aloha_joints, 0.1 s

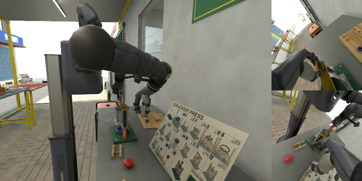R joints 104 82 -114 125 -58 70 100, 316 -267 252, 1 0 -100, -39 92 0, 43, tips 14 18 124, 24 76 126, 6 76 125, -10 40 66, -21 39 60. L joints 100 8 -112 135 106 -97 -142, 246 114 231, -1 0 -100, 8 -100 0, 22, tips 17 -29 124, 22 -69 125, 5 -62 124, -11 -43 56, -22 -42 51. Torso joints 842. Base. Camera 162 -871 466, 20 97 -17, 98 -20 1
[1.748, 0.142, -1.956, 2.349, 1.857, -1.698, -2.487, 0.23, 0.017, -0.029, 0.124, 0.022, -0.069, 0.125, 0.005, -0.062, 0.124, -0.011, -0.043, 0.056, -0.022, -0.042, 0.051, 1.820, 1.431, -1.997, 2.179, -1.005, 1.227, 1.751, 0.44, 0.014, 0.018, 0.124, 0.024, 0.076, 0.126, 0.006, 0.076, 0.125, -0.010, 0.040, 0.066, -0.021, 0.039, 0.060, 0.842, 0.000, 0.000, 0.000]

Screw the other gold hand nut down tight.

[1.752, 0.145, -1.954, 2.347, 1.853, -1.703, -2.495, 0.25, 0.017, -0.027, 0.124, 0.022, -0.071, 0.125, 0.004, -0.064, 0.124, -0.010, -0.043, 0.056, -0.021, -0.041, 0.052, 1.819, 1.429, -1.997, 2.176, -1.003, 1.227, 1.750, 0.45, 0.015, 0.018, 0.124, 0.024, 0.076, 0.126, 0.007, 0.076, 0.125, -0.010, 0.040, 0.066, -0.021, 0.039, 0.059, 0.842, 0.000, 0.000, 0.000]
